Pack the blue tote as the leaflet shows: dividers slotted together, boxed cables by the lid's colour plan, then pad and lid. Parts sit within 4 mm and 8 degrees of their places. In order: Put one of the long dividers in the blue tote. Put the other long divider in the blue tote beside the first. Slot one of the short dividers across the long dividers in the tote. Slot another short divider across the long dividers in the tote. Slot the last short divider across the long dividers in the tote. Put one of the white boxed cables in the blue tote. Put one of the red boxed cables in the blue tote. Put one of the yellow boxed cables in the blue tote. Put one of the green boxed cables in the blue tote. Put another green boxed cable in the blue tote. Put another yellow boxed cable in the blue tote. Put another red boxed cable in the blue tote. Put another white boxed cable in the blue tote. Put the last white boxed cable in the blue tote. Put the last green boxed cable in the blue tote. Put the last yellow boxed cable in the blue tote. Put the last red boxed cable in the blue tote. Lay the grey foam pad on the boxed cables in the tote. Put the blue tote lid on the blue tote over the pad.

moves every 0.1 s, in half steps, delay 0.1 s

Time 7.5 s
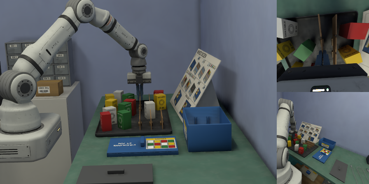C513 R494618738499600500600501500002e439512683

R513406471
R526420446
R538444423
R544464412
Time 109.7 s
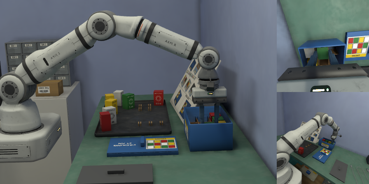C513 R556612600501600501400501501036e468523614

hold
hold
hold
R500500500
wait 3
R498498500500500500515
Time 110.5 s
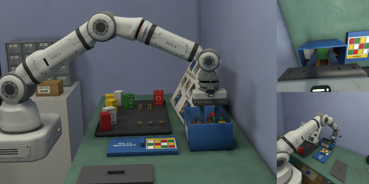C513 R556613600501600501400501501036e469524614

R498500500500500500508
R500500500
hold
hold
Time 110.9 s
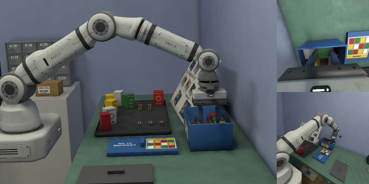C513 R556613600501600501400501501044e469524614

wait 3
R500480500
R495460505500498500516
R475454529500492500500
R452460558500484500500
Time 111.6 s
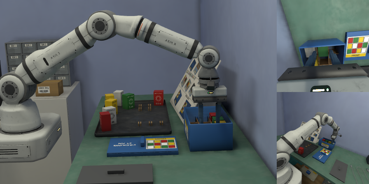C513 R555608601501600501400501499044e466520615

R438474578500480500500
R431490585500478500500
R431502585500476500500
R431502585500476500500
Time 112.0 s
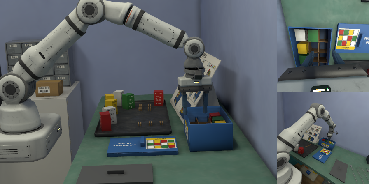C513 R543604615501600501401501487060e458508622

R431502585500478502500
R431502585500478502500
R434502587500476502500
R431502585500476500500
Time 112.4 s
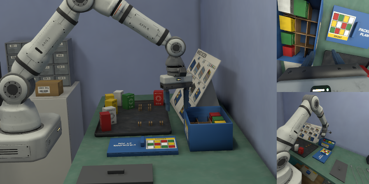C513 R529604633501600501405501470060e448499630

R431502585500478500500
R431502585502478502500
R433502585502478502500
R433504585500476500500
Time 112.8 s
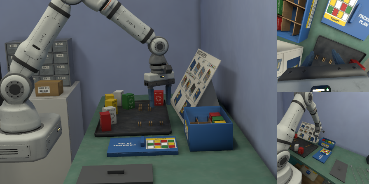C513 R514605652501600501411501454060e439493638

R431504585500476500500
R431502585500478502500
R433502585502478502500
R431504585502476502500
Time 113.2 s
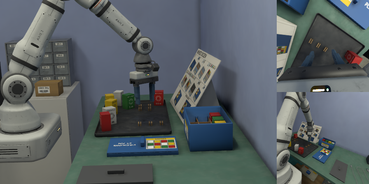C513 R499606670501600500421501439060e431489645

R431502585500476500500
R434502587500478500500
R432504587500478502500
R431504585500478502500
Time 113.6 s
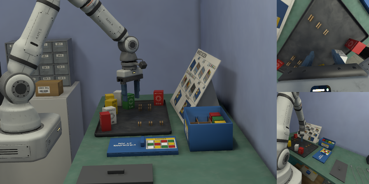C513 R484606688501600500432501426060e424487652

R433502585502478500500
R435502582502478500500
R441502573500480502500
R451502563500482502500
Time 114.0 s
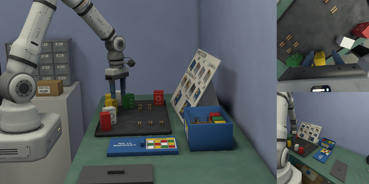C513 R469607706501600500446501416060e418487659

R466502543502488502500
R479500527502494500500
R490500512
R498500502500498500500
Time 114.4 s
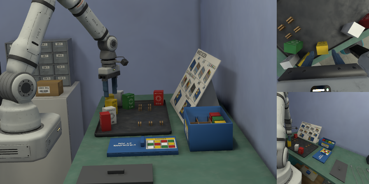C513 R461608717500600501454501411060e415488664

R500500500
hold
R500500500
hold
hold
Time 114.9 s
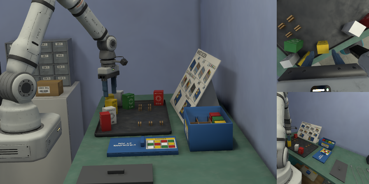C513 R461608717500600501454501411060e415488664

hold
R502516498
R504530497
R504534497
R502526498500500502460
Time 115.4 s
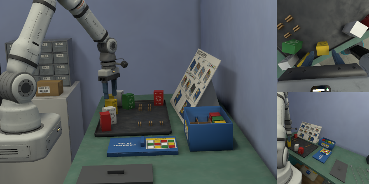C513 R461611716500600501454501411060e417489665

R500514498500500502460
R500506500500500500460
hold
hold
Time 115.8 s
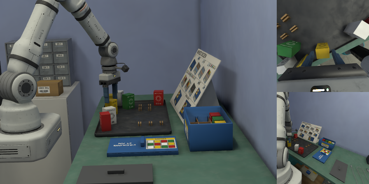C513 R462615716499600501454500411060e419490667

hold
R500498500500500500460
R500498500500500500460
R500500500500500500490
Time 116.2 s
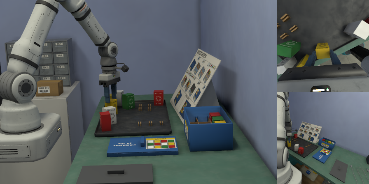C513 R462615716499600501455500411045e419490667

R500500500500500500490
R500500500500500500490
hold
R500488500
R500472500
R500444500
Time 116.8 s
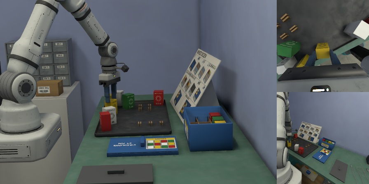C513 R462614716499600501455500411044e418490667

R502416500
R514404489500498500500
R535412471502496500500
R556432454502492500500
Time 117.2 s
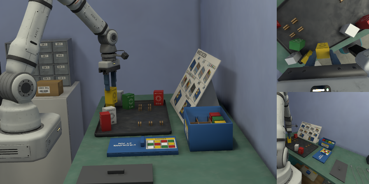C513 R463598715500600501455501411044e413485659

R572454441502490500500
R579474435502490498500
R582488433502490498500
R582496431500488500500
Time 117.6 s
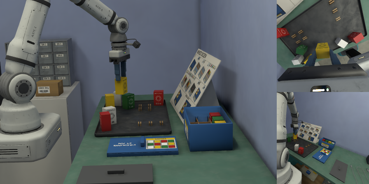C513 R479587702500600503462503408044e415483651

R582500431500488500500
R584502432502488498500
R582500433502488498500
R582502433502490498500
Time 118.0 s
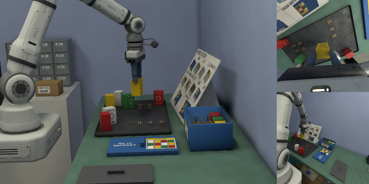C513 R495587689500600505470504405044e422485648

R582502433502490498500
R584500430502488498500
R582500431502488500500
R582502433502488500500
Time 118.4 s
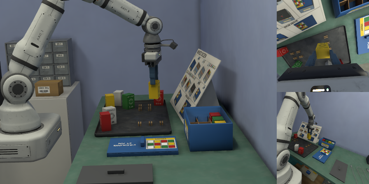C513 R515587673500600506479506402044e436491643

R582502433502488498500
R582500433502490498500
R582500431504490499500
R582502431504488499500
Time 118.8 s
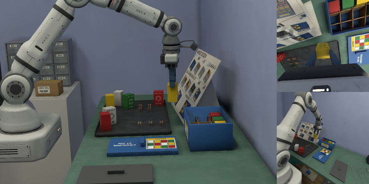C513 R531587660501600508486508401044e445497639

R582502433502488498500
R575500438502490498500
R565500446502492498500
R549500458502494498500
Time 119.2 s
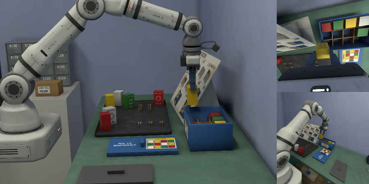C513 R548587646500599510495510401044e458508633

R531500473500496500500
R518500486
hold
hold
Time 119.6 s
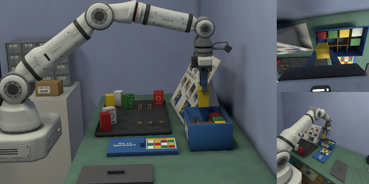C513 R557588639500599511498511401044e465516630

hold
hold
hold
R499516504500498500500
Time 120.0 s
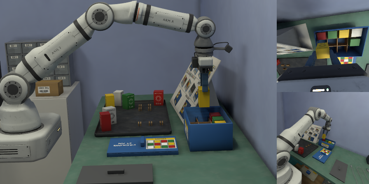C513 R557588639500599511498511401044e465516630

R498536509
R497552507502498500500
R498558502504500499500
R500554498506500499500
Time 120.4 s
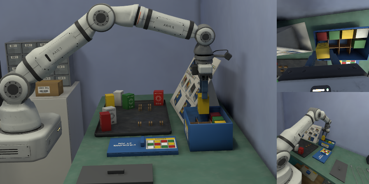C513 R556598640500599512499512401044e466518630

R500548498506500501500
R498542498504500501500
R498540500504500499500
R499534504500500498500
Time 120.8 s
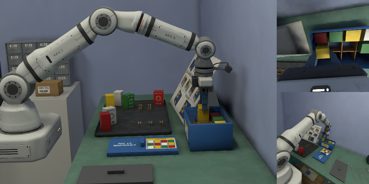C513 R556607640500599515499515401044e468521629

R499530504494500499500
R501524504492500500500
R500516502494500501500
R500506502
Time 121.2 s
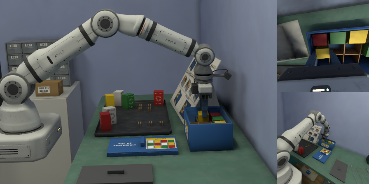C513 R556613641500599511499511401044e469523631

hold
R498500500
hold
R500498498500500500514
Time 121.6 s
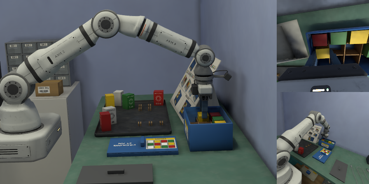C513 R556614641500599511499511401044e469523631

R500498498500500500509
R499500496
hold
hold
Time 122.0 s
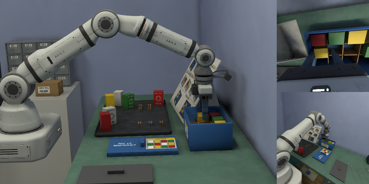C513 R556614640500599511499511401054e469523631

hold
hold
hold
hold
R499478496
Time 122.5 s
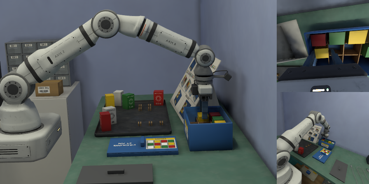C513 R556614640500599511499511401053e469523631

R497456495498500500507
R475436497498498498500
R447432502498496498500
R419446512498494500500
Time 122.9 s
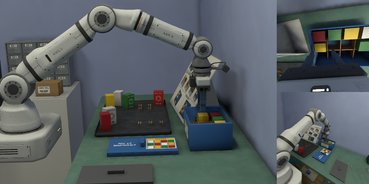C513 R553604640500599510500510401060e466518631

R400472520498492500500
R393490525498492500500
R389496526496492501500
R389498526496492501500
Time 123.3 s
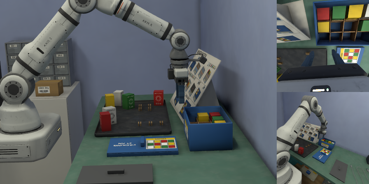C513 R532598644500600508506508401060e450501632

R391500528496492501500
R391500526496492501500
R391500526498490500500
R391500526498490500500
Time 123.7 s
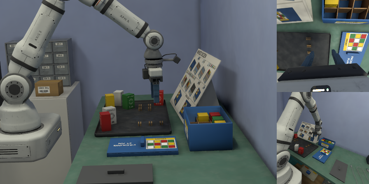C513 R505599650500600505513505401060e429487635

R391500526496492501500
R393500527496492501500
R393502527498492500500
R393508525498492500500
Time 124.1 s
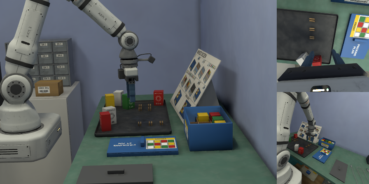C513 R484599655501600503518503402060e417482636

R395514525498492500500
R411524522498494500500
R430532516498494500500
R459532510498496502500
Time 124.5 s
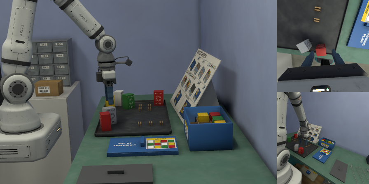C513 R462604660501600501524501403060e402478636

R483526505
R494516501
hold
hold
